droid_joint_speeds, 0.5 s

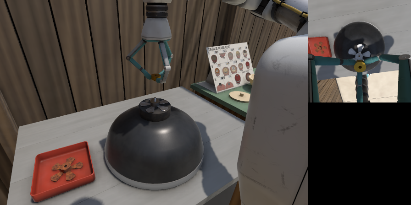R joints 113 39 -86 126 109 -94 -140, 466 -72 260, 0 0 -100, -66 -75 0, 25, tips 0 -18 165, 17 10 166, -16 10 166. Torso joints 272. Base. Camera 36 222 487, 73 -49 -49, -55 -83 1

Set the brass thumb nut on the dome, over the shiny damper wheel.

[-0.04, 0.00, -0.01, 0.03, -0.04, 0.02, -0.06, 0.94, 0.000, 0.000, 0.000, 0.000, 0.000, 0.000, 0.000, 0.000, 0.000, 0.000, 0.000, 0.000, 0.000]
